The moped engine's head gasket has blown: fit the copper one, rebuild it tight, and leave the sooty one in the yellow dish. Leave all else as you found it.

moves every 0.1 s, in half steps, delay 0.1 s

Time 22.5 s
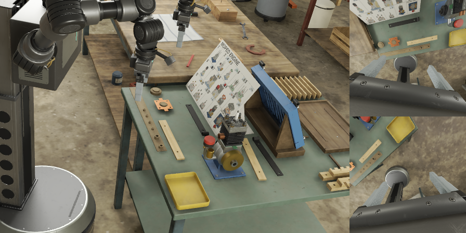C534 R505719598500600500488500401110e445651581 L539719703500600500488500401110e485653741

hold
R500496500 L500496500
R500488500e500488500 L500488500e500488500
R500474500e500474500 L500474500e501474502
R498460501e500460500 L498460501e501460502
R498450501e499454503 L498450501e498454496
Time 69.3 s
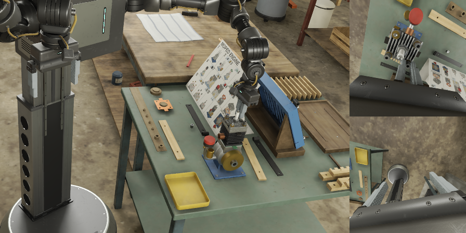C534 R449677522500600500429500430110e391609545 L604764647500600500442500581012e581673698

L500498500500372500500e499496498
L500498500500372500500
L500498500500372500500e500500500
L500498500500372500500
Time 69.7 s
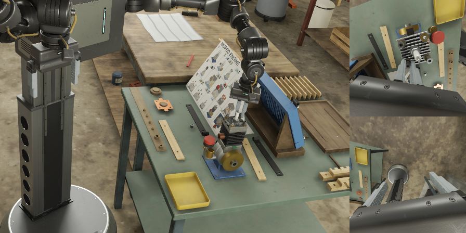C534 R449677522500600500429500430110e391610546 L604764647500600500400500495012e581673699

L500498500500374500500e499494498
L500498500500372500500
L500498500500372500500e500502500
L500498500500374500500e500498500
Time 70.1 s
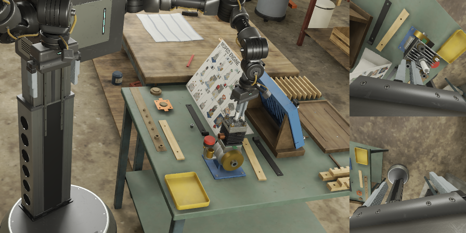C534 R449677522500600500429500430110e391610546 L604764647500600500432500427012e581673699

L500498500500380500510
L500498500500422500509
L500498500500468500500
hold
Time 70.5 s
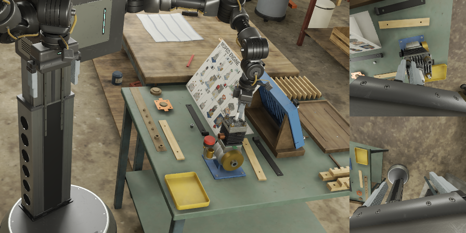C534 R449677522500600500429500430110e391610546 L604764647500600500492500400012e581674699

hold
hold
L500500500
hold
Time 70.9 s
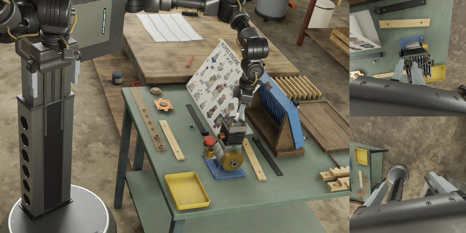C534 R449677522500600500429500430110e391610546 L604763646500600500492500400021e581674699

L500500500500508500500e500490500
L500500500500548500500
L500500500500592500500
L498500501500620500500
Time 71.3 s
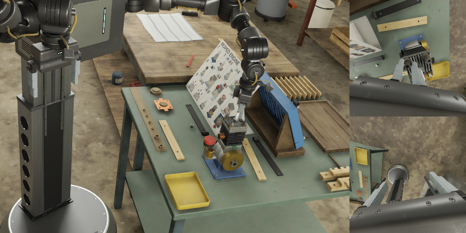C534 R449677522500600500429500430110e391610546 L604764646500600500472500404021e581673698

L500498500500626500500e498480492
L500498500500628500500
L500500500500628500500
L500500500500626500500
